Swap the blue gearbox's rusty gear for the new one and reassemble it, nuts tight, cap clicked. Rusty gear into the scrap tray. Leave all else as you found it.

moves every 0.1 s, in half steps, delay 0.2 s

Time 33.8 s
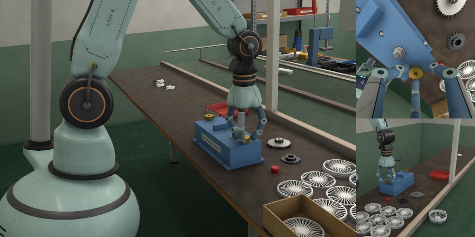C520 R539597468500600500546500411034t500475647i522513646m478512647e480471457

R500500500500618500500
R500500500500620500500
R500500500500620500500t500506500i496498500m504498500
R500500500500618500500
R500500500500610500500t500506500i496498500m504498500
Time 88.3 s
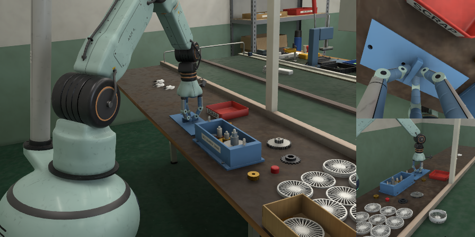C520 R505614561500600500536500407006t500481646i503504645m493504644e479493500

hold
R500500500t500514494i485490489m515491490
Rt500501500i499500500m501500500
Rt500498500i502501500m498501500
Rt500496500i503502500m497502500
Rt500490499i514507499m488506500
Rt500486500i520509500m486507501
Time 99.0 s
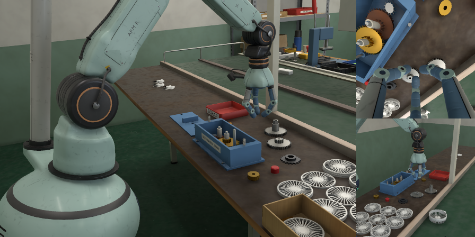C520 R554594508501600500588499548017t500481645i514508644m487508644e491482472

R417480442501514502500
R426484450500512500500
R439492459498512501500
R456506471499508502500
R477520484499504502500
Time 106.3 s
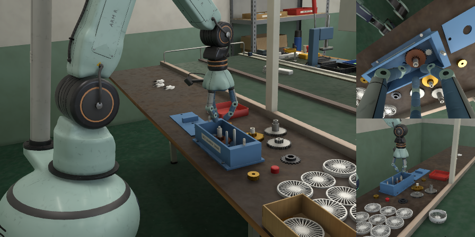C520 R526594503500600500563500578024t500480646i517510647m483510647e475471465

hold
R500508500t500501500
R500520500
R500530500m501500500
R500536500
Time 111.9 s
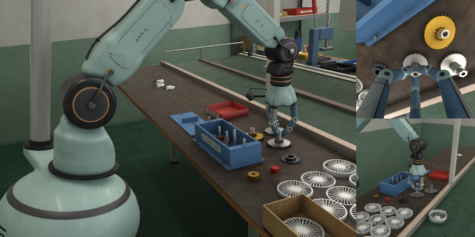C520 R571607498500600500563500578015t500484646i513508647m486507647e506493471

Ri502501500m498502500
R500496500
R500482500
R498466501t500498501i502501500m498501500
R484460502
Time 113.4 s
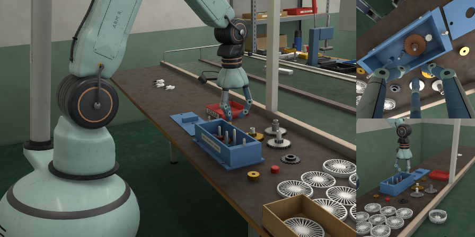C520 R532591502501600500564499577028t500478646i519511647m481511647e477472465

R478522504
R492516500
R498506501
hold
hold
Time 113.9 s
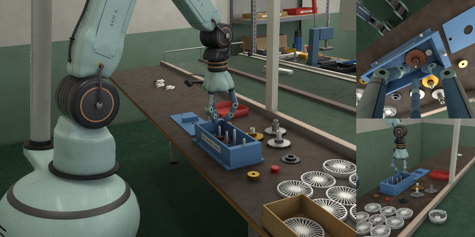C520 R526594503500600500564500577028t500478646i519511647m481511647e475471465

R501514502493502498500
R501528502489504497500
R501538502491502496500
R500540500493500498500
R500542500
R500542500
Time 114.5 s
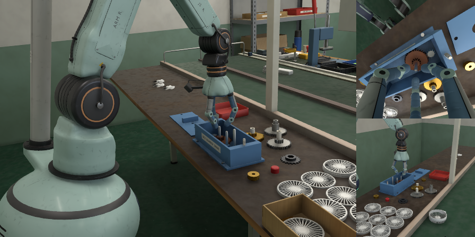C520 R526600503502600494565503576028t500478646i519511647m481511647e479474470

R500536500499500498500
R499526498t500505500i495497500m505497500
R500516500
R500510500m500501500
Rt500502499i497499499m505499498
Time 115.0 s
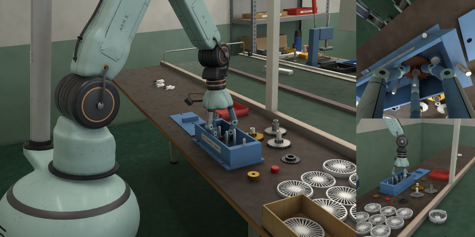C520 R526609503503600493565504576024t500480646i518510647m482509647e483478473

Rt500507496i492496496m510495494
R501502498t500511494i487492493m516492491
R501494498t500512494i486492492m516491491
R502478499t500511495i486492493m515491492
R500462500
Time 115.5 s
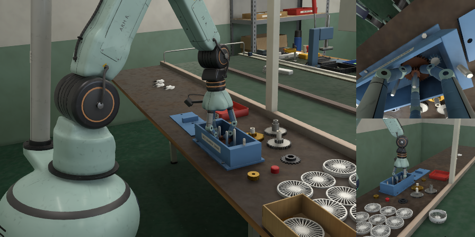C520 R526609503503600493565504576020t500482646i516509646m484509646e483478473

R499456498
R500460500
R500474500
hold
R500496500
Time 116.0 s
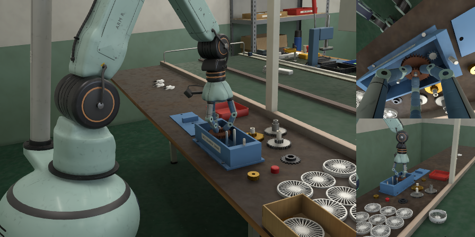C520 R526600503503600493565504576020t500482646i516509646m484509646e479474469

hold
R500496500
R500488500
R500478500m514490492
R500470500
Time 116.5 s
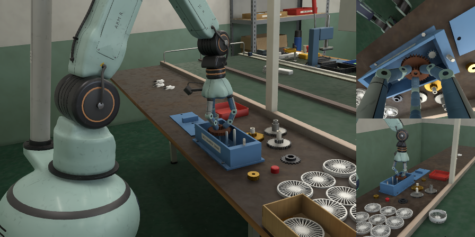C520 R526599503503600493565504576020t500482646i516509646m484509646e478473469

R501466502
R503460512
R505460526
R511468553
R516480581
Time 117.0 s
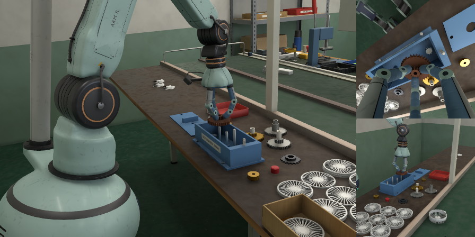C520 R527589507503600493565504576020t500482646i515509646m484508646e474471466

R521492596
R522500600
R522508600
R522514602
R522518602
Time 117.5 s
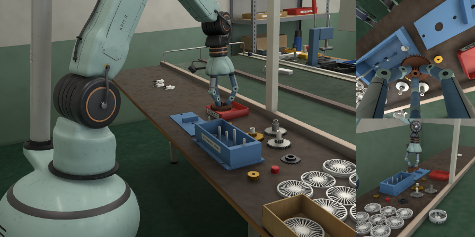C520 R532588531503600492565504576020t500482646i515509646m484508646e482480479

R522518602
R522518600
R522520600
R522520600
R522518600i488491493m514490492
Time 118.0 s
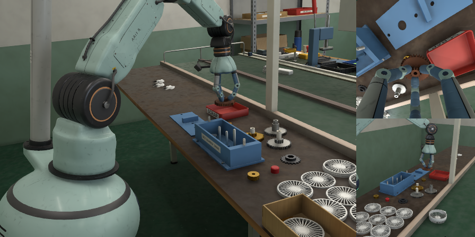C520 R537594558502600492565505576020t500482646i515509646m484508646e489497498

R520518588
R517520576
R513524553
R507524531
R504514513
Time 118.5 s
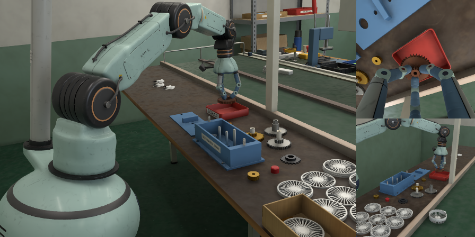C520 R542600580502600492565505576020t500482646i515509646m484508646e493523513

hold
R500498500
hold
R500500500
R499514498
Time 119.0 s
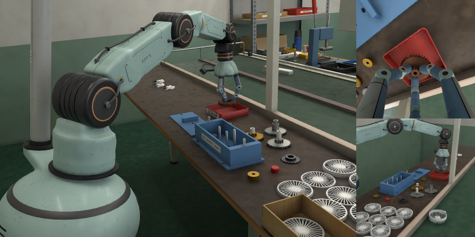C520 R542602582503600493565504576020t500482646i515509646m484508646e494526514

R497530497
R495536497
R498532499
R498524499
R499516498
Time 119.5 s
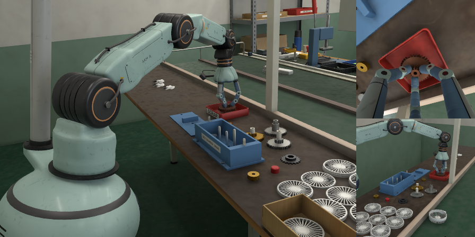C520 R542609581503600492565504576020t500481646i515509646m484508646e494527514

hold
R500500500
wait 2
R500502500t500506497i494496497m507495496
R500498500t500501500i499500500m501500500
R500486500t500498500i502501500m498501500
R499472498t500499500i501500500m499500500
R503464489t500497500i502501500m498501500
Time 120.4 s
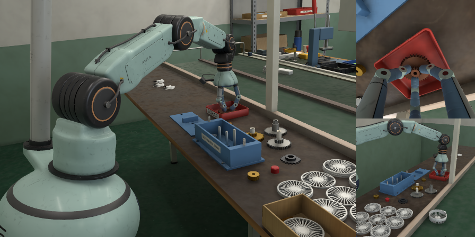C520 R542611581503600493565504576023t500480647i517510646m483508647e494527514

R508466475i503502500m497502500
R520472451m498503500
R527482426502500501500t500499500
R530486408
R533488403502500501500
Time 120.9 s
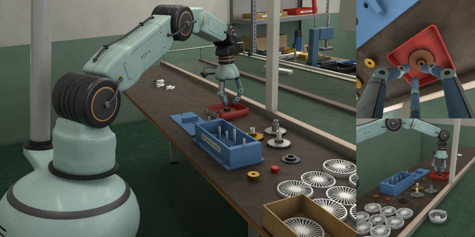C520 R545603571503600494565503576029t500477647i519511646m480511646e495515507

R533490403
R535490401501502502500
R535490403502502501500
R535490403502500501500
R535490403
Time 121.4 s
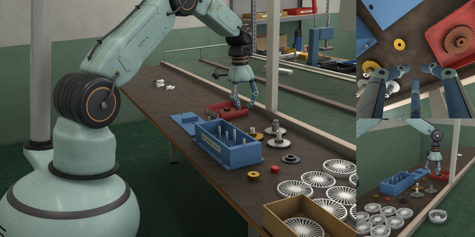C520 R555600544502600496565502576029t500477647i520511646m480511646e498499492

R535490401501500502500
R533492403
R533490403502500501500
R534490405
R532492408
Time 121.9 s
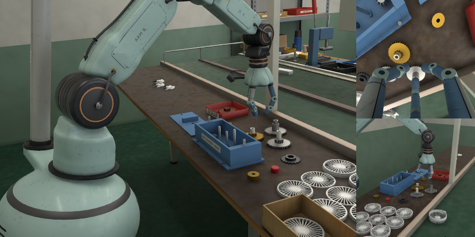C520 R564597518501600499565501576029t500477647i520511646m480511646e500491478

R527498420500500500500
R522504436
R516516460500500500500
R509524479
R502518493
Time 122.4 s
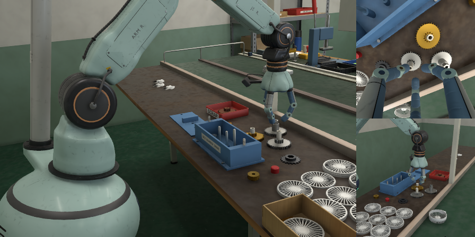C520 R571598499500600500565500576029t500477647i520511646m480511646e502489470

R501506498
R500500500
hold
R500502500500498500500
R502516499500478500500
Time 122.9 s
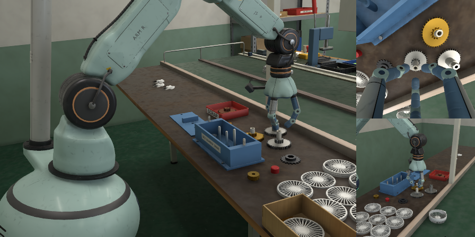C520 R571600498500600500565500576029t500477647i520511646m480511646e503490470

R502532499500460500500
R502544499500470500500
R500550500
R500540500
R500528500t500505500i497498500m504498500
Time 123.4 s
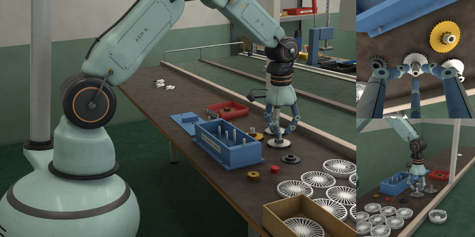C520 R572609497500600500548500587029t500477647i520511646m480511646e506494472

R498514501
Rt500505500
R500502500t500499500i497498500m504498500
Rt500503499i497498499m504498499
Rt500510496i489494495m512493494
Rt500517492i481490489m519489489
Rt500518491i479489487m520488487
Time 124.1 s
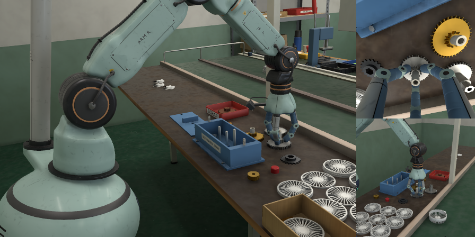C520 R572613497500600500549500587020t500482646i516509646m484509646e508496472

Ri480489488
R500498500
R500492500t500516492i481489489
R500480500
R494468502
R476458503500502500500
R455450504500506500500
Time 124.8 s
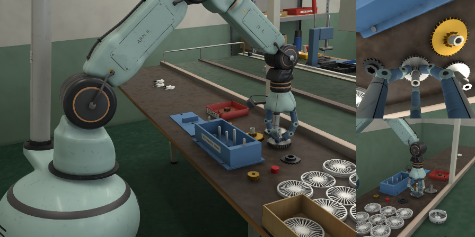C520 R571608498500600500549500587020t500482646i516509646m485509646e506494472

R442446508500508500500
R432450509501508502500
R427456508501508502500
R424460509501510502500
R422468509500510500500
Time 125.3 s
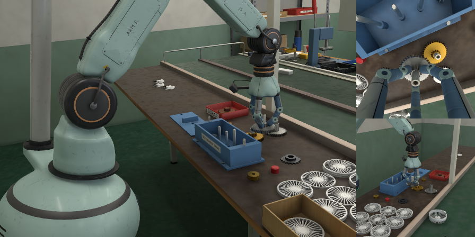C520 R553596500501600500555500583020t500482646i516509646m485509646e492481469

R418478511500510500500
R418486511499510502500
R422490509499512502500
R438496509501510502500
R452502507501506502500
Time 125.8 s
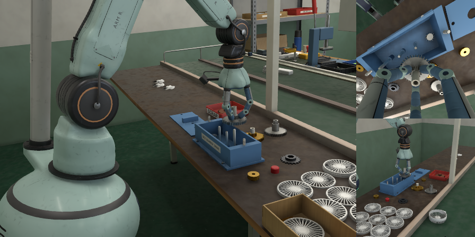C520 R534592502501600500563500578020t500482646i516509646m485509646e478472465

R468512505
R484518502
R494512500
R498502501
hold
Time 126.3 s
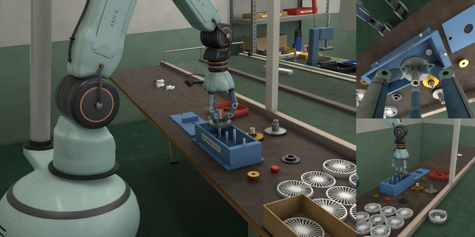C520 R526595503500600500565500576020t500482646i516509646m485509646e476471465

hold
R500504500500502500500
R501510498
R501514498
R499520498
R498532501
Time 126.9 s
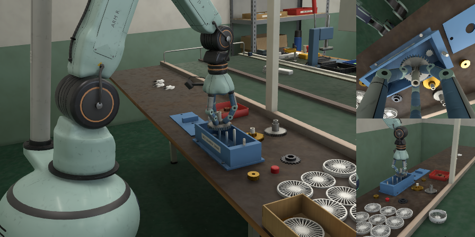C520 R526597503500600500565500576020t500482646i516509646m485509646e477472466

R500540500
R500540500
R499532498
R499526498
R500520500
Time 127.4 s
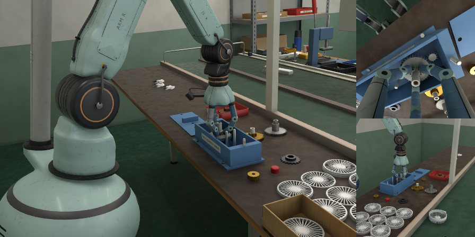C520 R526607503500600500565501576020t500482646i516509646m485509646e482476470

R500510500
R500502500
Ri481488488m519487487
hold
R500502500t500512495i486491492m515490492
Rt500504499i495497498m505497498
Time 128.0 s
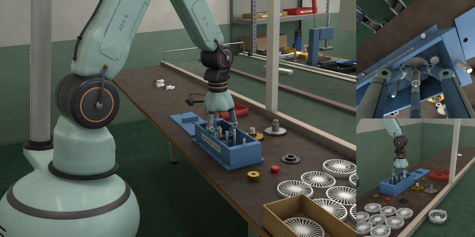C520 R526609503500600500566500576019t500482646i516509646m485509646e484477471

R500498500t500499500i501501500m499501500
R500484500
R500468500
R500454500
R502448499t500496500i503501500m497502500
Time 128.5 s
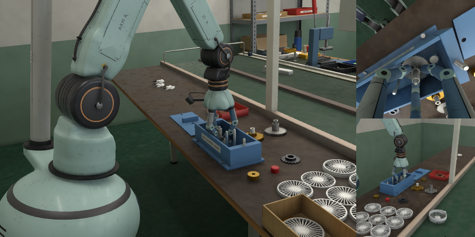C520 R526605503500600500565500576022t500481646i517510646m484510646e482476470

R509454502500502500500i503501501
R519466507500504500500i503501501m497502501
R540480516500520500500i502501501
R563492526500536500500t500499500
R584502533500546500500m499500500
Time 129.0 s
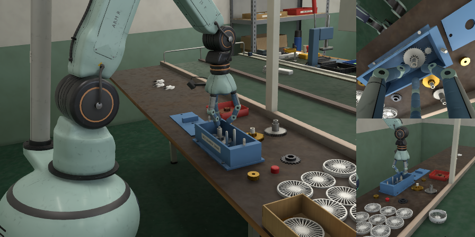C520 R530595505500600500570500571029t500477646i519511646m481511647e479473467

R589508535500548500500
R581516531500544500500
R565524523500536500500
R542532515501520498500
R519532509501506498500
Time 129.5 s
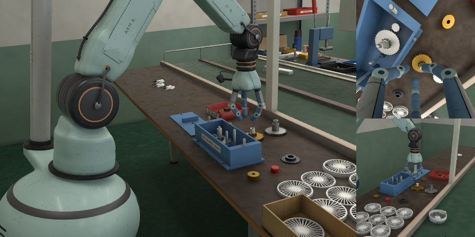C520 R553599513499600499593501536030t500477646i520511647m480511647e493484475

R505520503
hold
hold
R500500500
R500502500
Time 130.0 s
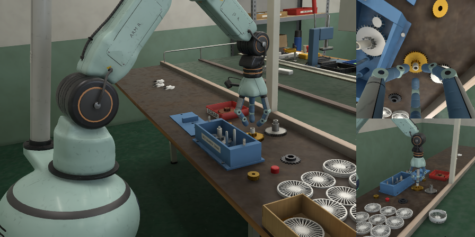C520 R554603514500600500594500535030t500477646i520511647m480511647e496487476

R500514500
R502528499
R502538499
R500538500
R500530500
R500520500
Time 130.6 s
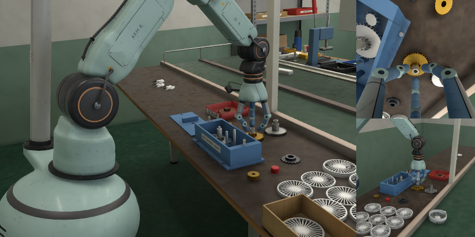C520 R554609514500600500594500535030t500477646i520511647m480511647e499490478

R500510500
hold
Rt500504500i496498500m504498500
hold
Ri496498500m504498500
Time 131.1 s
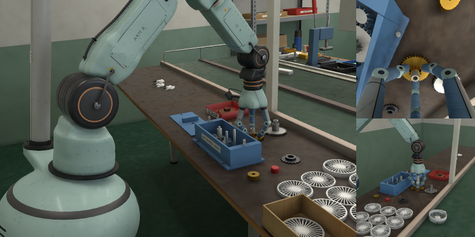C520 R554613514500600500594500535029t500477646i520511647m480511647e500492479

Rt500499500i496498500m504498500
Rt500500501i499500500m501500500
R499504498t500507497i492495496m508495496
Rt500514494i484491491m516491491
Rt500518491i478488486m522488486
R500502500t500516492i479488487m521489487
R500498500t500515493m520489488
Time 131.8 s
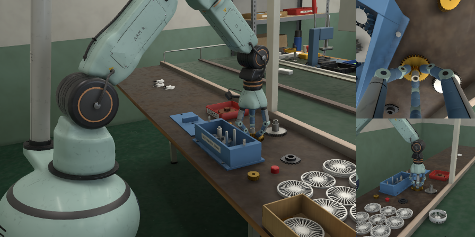C520 R554613514500600500594500535020t500481646i516509646m485509646e500492479

R500492500i480489488
R499478498
R497460497
R489440489
R476426480
R464428468
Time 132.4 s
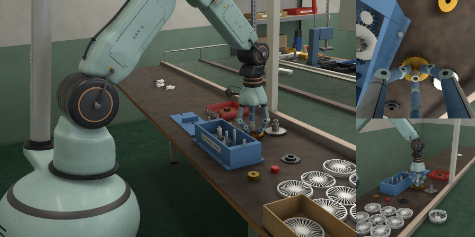C520 R554607513500600500594500535020t500482646i515509646m485509646e496487476

R453440457
R444456447
R438470443
R439480444
R444488449
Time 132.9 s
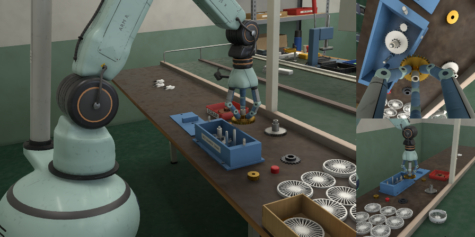C520 R542592502500600500594499535020t500482646i515509646m485509646e481474466

R458500462
R473510476
R489518491
R497524497
R500516500
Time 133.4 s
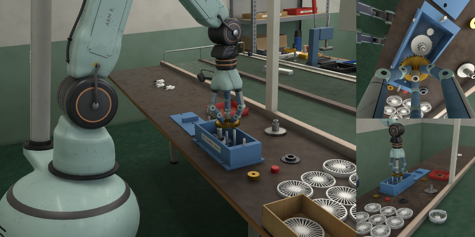C520 R530592492500600500594500535020t500482646i515509646m485509646e474470461

hold
Ri479490488m520490488
hold
R500500500
R500504500500498500500
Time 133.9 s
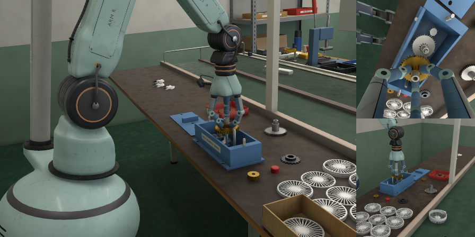C520 R530595492500600500594500535020t500482646i515509646m485509646e476471462

R500508500500494500500
R500512500
R500516500
R500526500
R500534500
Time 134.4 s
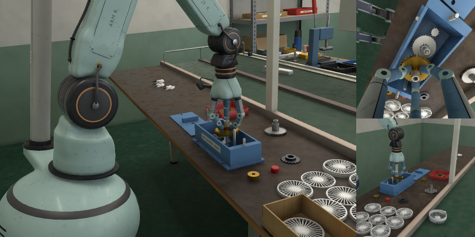C520 R530598492500600500593500538020t500482646i515509646m485509646e478472463

R500532500
R500524500
R500520500
R500516500
R500508500
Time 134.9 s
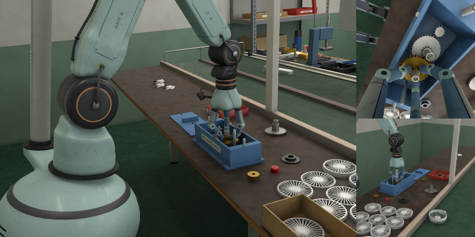C520 R530606492500600500593500538020t500482646i515509646m485509646e483475466

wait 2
R500502500t500507497i489495495m511495495
Rt500501500i499500500m501500500
R500496500t500498500i501501500m499501500
R500484500
R500470500
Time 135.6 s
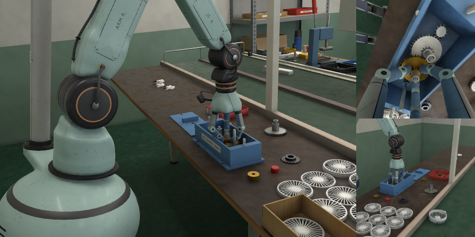C520 R530607492500600500593500538022t500481646i516510646m484509646e483475466

R500460500
R500452500i502501500m499501500
R500442500t500499501i502501501m498501501
R505446503t500496501i504502501m496502501
R515460510500504500500m496502501
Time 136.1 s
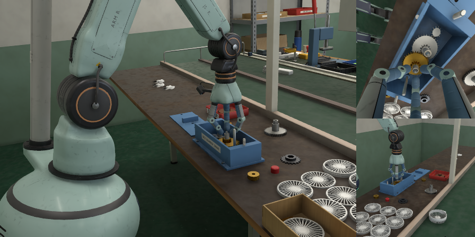C520 R530597492500600500593500538024t500480646i517510646m483510646e476471462

R536478525500514500500i503501500
R556496538498530501500i502501500
R572506550498540501500
R580512557500544500500
R585514557502544499500
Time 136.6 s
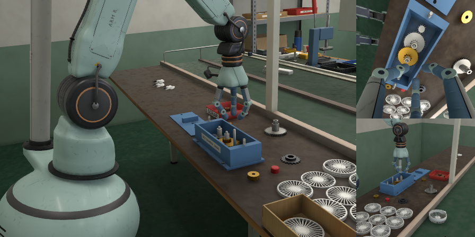C520 R539590498500600499597500523032t500476647i521512647m479512647e482474466

R586512557502544499500
R587512559501544498500
R585514559499544498500
R577516551499540498500
R564518542501534498500
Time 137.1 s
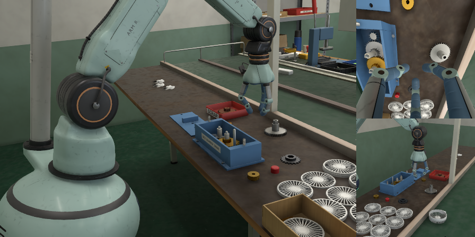C520 R562593514499600500598501481032t500476647i521512647m479512647e499490476

R544522529501524498500
R524528518
R511524509
R505512503
hold
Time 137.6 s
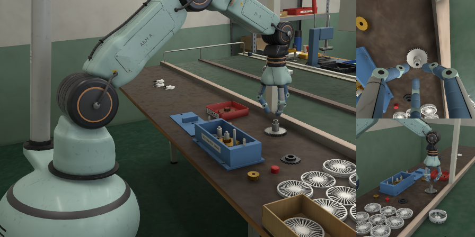C520 R575599523500600499592500460032t500476647i521512647m479512647e507501482

hold
hold
R500514500
R500530500
R500538500
